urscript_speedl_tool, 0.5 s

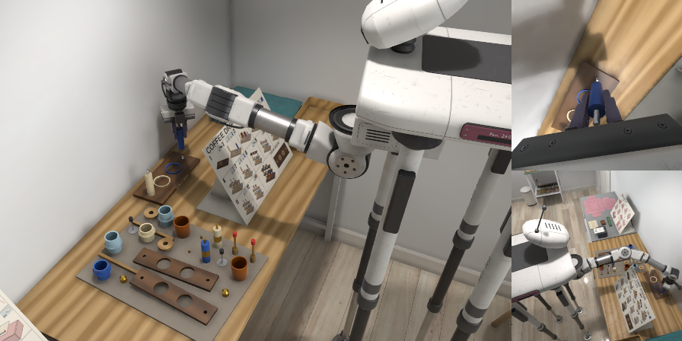R -261 995 1402, -1 100 0, 95 1 33, 24. Base. Camera 1126, 1 64 77, 100 -1 0

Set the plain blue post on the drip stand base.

speedl(in_tool([-0.001, 0.001, 0.056, -0.02, -0.01, -0.19]), a=5)
rq_move(253)
set_base([0.000, 0.000, 0.000])
